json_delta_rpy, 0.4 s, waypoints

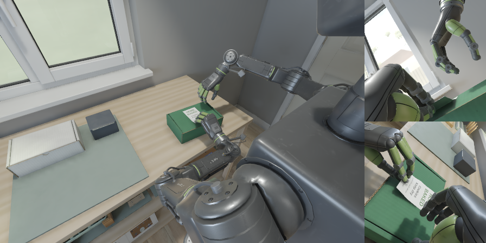R 524 -226 913, 3 -1 -100, 11 99 -1, 36, tips 15 21 124, 21 72 125, 4 73 125, -12 73 122, -27 76 109. L 461 -127 876, 90 -9 -43, -43 2 -90, 0, tips 16 -40 124, 21 -51 126, 4 -52 124, -12 -48 122, -27 -49 109. Base. Camera 30 326 1425, 58 -45 -68, -59 -80 2

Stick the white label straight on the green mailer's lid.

{"right": {"position": {"x": -0.7, "y": -0.6, "z": 0.8}, "rotation": {"roll": 0.1, "pitch": -0.1, "yaw": 0.0}, "thumb": {"thumb_x": 0.2, "thumb_y": 0.4, "thumb_z": 0.1}, "index": {"index_x": 0.1, "index_y": -0.4, "index_z": -0.2}, "middle": {"middle_x": 0.0, "middle_y": 0.4, "middle_z": -0.1}, "ring": {"ring_x": 0.0, "ring_y": 0.5, "ring_z": 0.0}, "little": {"little_x": 0.1, "little_y": -0.1, "little_z": 0.0}}, "left": {"position": {"x": 0.0, "y": 0.0, "z": -4.0}, "rotation": {"roll": 0.0, "pitch": 0.1, "yaw": 0.0}, "thumb": {"thumb_x": 1.8, "thumb_y": -11.4, "thumb_z": -4.0}, "index": {"index_x": 0.1, "index_y": 5.0, "index_z": -2.0}, "middle": {"middle_x": -0.2, "middle_y": 2.7, "middle_z": -1.3}, "ring": {"ring_x": -0.1, "ring_y": 2.5, "ring_z": -0.8}, "little": {"little_x": -0.1, "little_y": 0.1, "little_z": 0.0}}, "base": {"forward": -0.3, "left": -0.4, "turn_left": 0.0}}
